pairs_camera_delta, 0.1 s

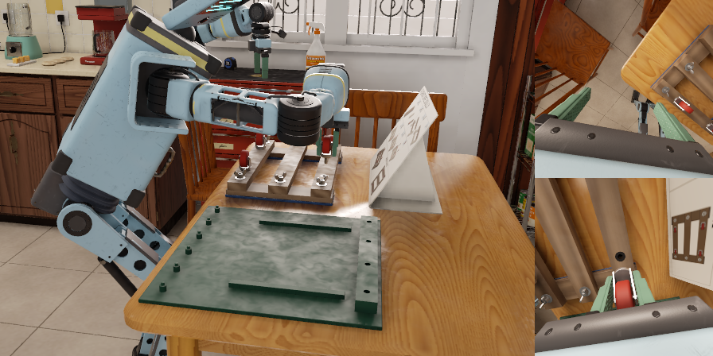R 165 -74 1586, -2 94 33, 98 7 -16, 32. L -23 -381 2052, -1 94 33, 24 33 -91, 110. Base. Camera 1338, 2 -94 -33

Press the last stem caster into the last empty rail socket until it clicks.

R: position x=-1 y=-6 z=+17 rotation rx=+0.2 ry=+0.0 rz=-0.1 grip=-13 | L: position x=+0 y=+0 z=-1 | base forward=+0 left=+0 turn_left=+0.0
